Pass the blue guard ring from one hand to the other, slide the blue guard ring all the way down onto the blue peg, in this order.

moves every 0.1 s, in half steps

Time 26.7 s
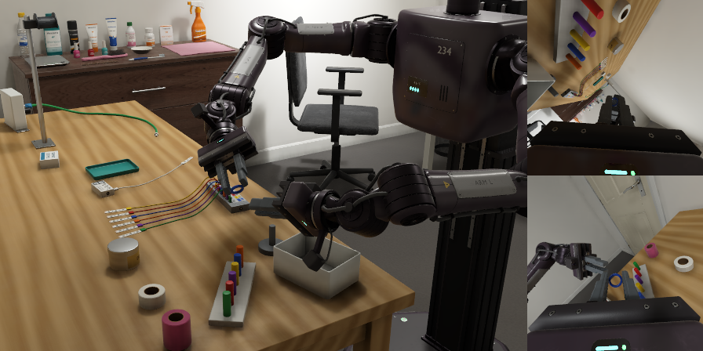C522 R486610501518535408411546500025e503560634 L495612488422522559447426459010e617599482

R500532490535500515500e509458444 L503498504
R500532490535500515500e514458437
R500532488535500515500
R502532488535500515500
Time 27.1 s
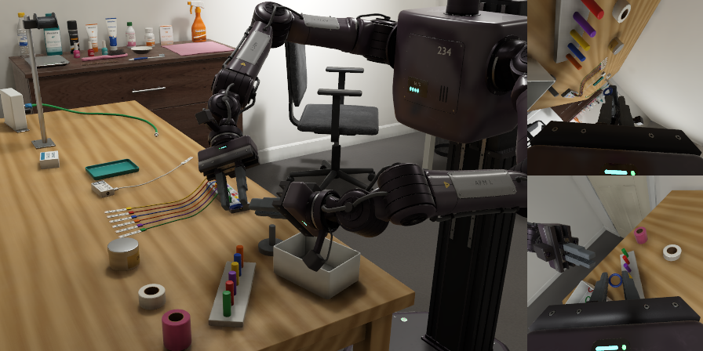C522 R486618498513560421407535511025e506551622 L495612488422523559447426459010e617599482

R504532489535498515500
R502532490535498515500
R502532490535500517500
R503534491533500517500
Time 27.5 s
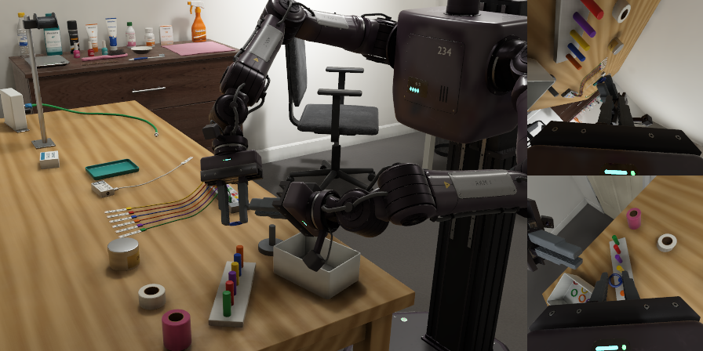C522 R486626495505580440403520517025e512546606 L495612488422523559447426459010e617599482

R501534494533500515500e544520418
R501534496535500515500e553538411
R502536500535500515500e568548404
R504528501526500512500e563544423
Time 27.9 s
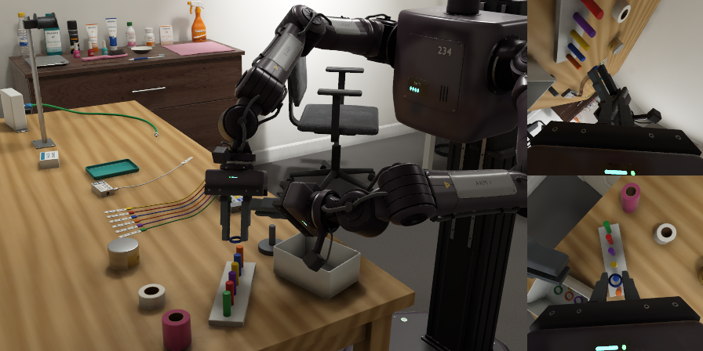C522 R486634494496593463402504520025e523551588 L495612488422523559447426459010e617599482

R504510501511500506500
hold
hold
hold
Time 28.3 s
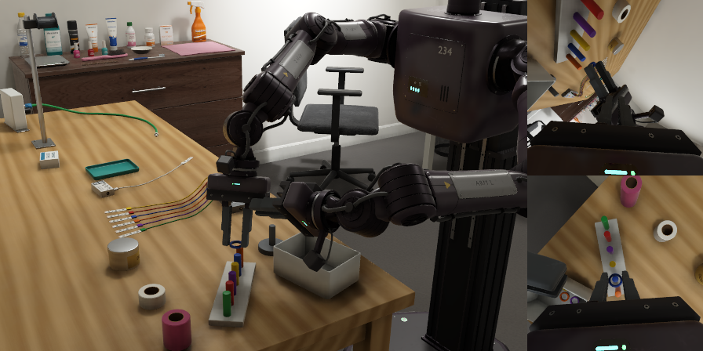C522 R486635493493594468402500520025e527554584 L495612488422523559447426459010e617599482

hold
hold
R505500507
L501498504
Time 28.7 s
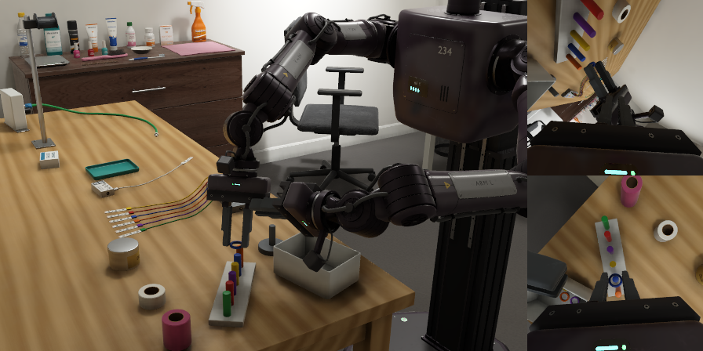C522 R486636493493594468402500520025e527553584 L496612488422522559447426459010e617599482

R501498508
hold
hold
R503514506
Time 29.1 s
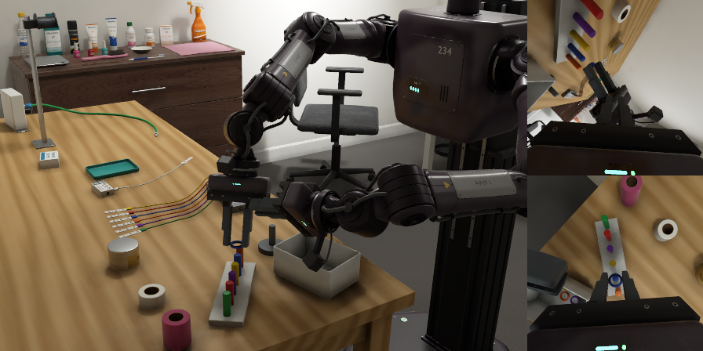C522 R486635494493594468402500520025e527553584 L495612488422522559447426459010e617599482

R503528506
R503528506
R501522506e508534489
R503532506e510542486
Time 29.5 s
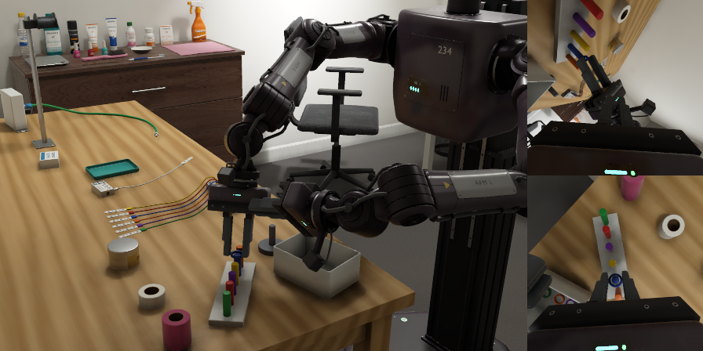C522 R486641494493594468402500520025e527558583 L495612488422522559447426459010e617598482

R503544506e514542486
R505542503e514538486
R503528504
R503516506
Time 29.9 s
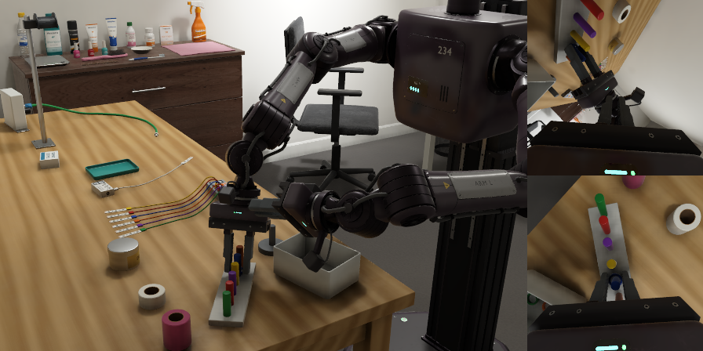C522 R487651493494594468402500520025e528564582 L495613488422523559447426459010e617599482

R501508508
R501504508
hold
R503500506
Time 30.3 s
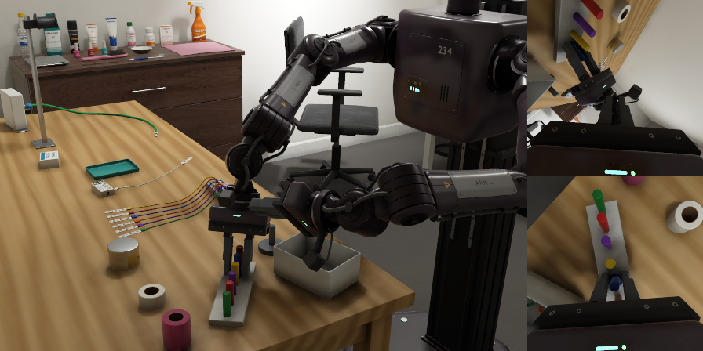C522 R486652494493594468402500520025e528565582 L495612488422522559447426459010e617599482

hold
R503500506500500500510
R503500506500500500508
hold
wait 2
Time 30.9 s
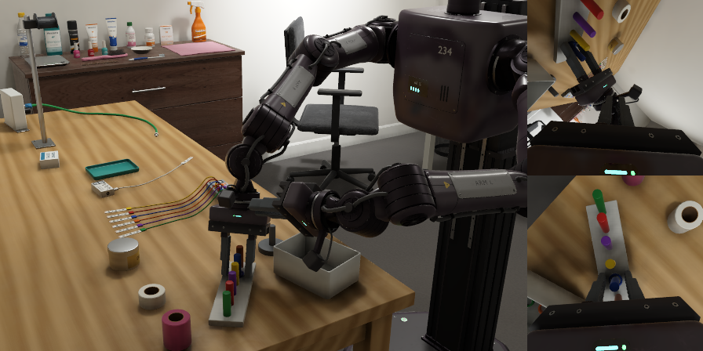C522 R486652494493594468402500520035e528565582 L495612488422522559447426459010e617599482

hold
R503496506
R503476506
R503448506
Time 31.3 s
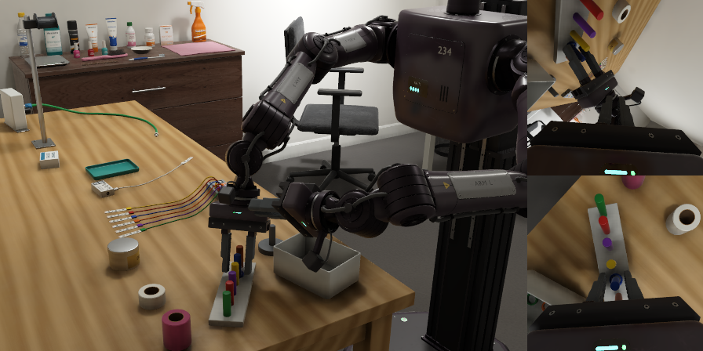C522 R486648493493594468402500520033e528564582 L495613488422522559447426459010e617599482

R503422508
R503408508
R503414506
R501432506
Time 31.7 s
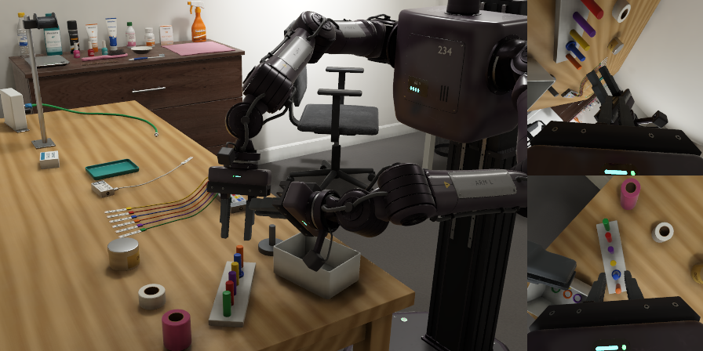C522 R486630494493594468402500520033e527553584 L495612488422522559447426459010e617599482

R503460506
hold
hold
R501500506
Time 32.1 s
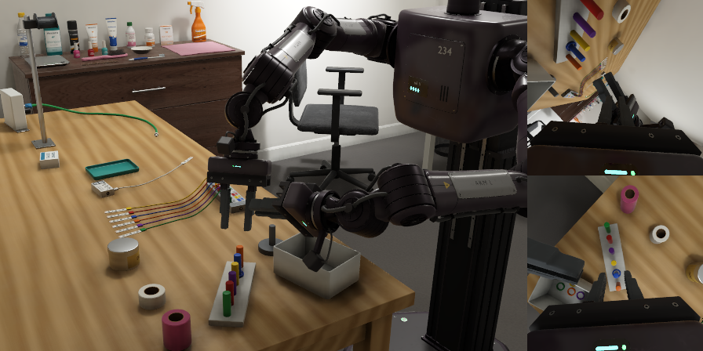C522 R486627494493594468402500520033e527550585 L495612488422522559447426459010e617599482

hold
hold
hold
hold
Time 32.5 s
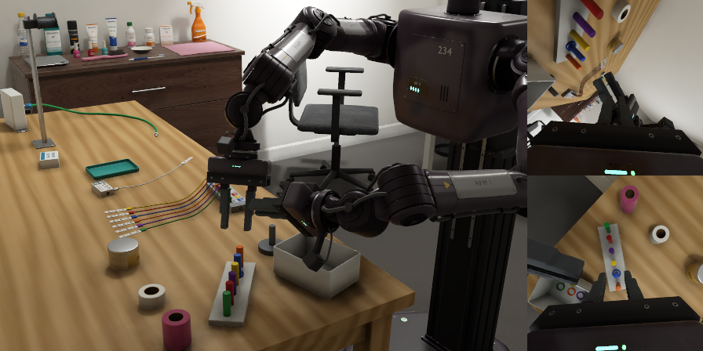C522 R486627494493594468402500520033e527550585 L495612488422522559447426459010e617599482

hold
hold
hold
hold
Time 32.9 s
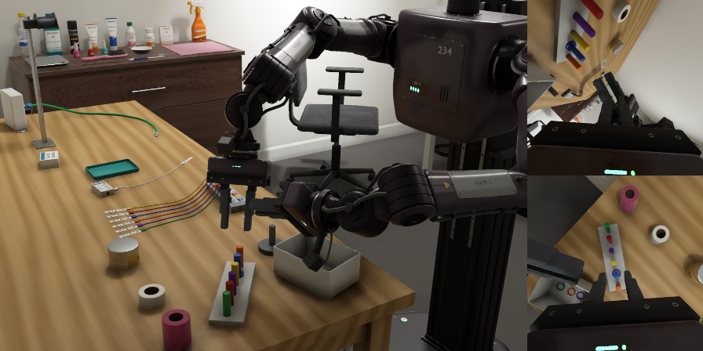C522 R486627494493594468402500520033e527550585 L495612488422522559447426459010e617599482

done
